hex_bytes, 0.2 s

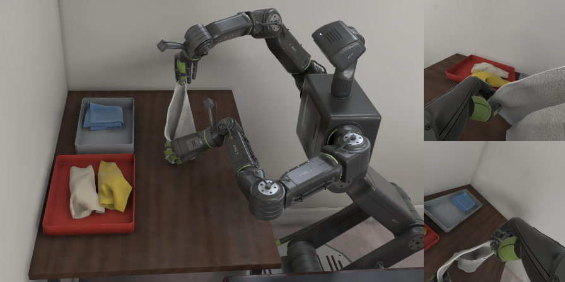R -51 821 1537, -2 100 0, -29 0 96, 0, tips 14 49 121, 20 59 126, 4 56 124, -12 52 122, -27 54 109. L -74 1011 1443, -46 66 60, 80 0 60, 0, tips 18 -41 123, 25 -56 126, 5 -54 124, -13 -49 122, -28 -51 109. Base. Camera 1935, 3 56 83, 100 -6 0

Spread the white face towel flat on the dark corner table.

8017F782580781F6F3FFF8008008008008008008008008008008008008008008007E877077373D76889AFFF800800800800800800800800800800800800800800800800800800
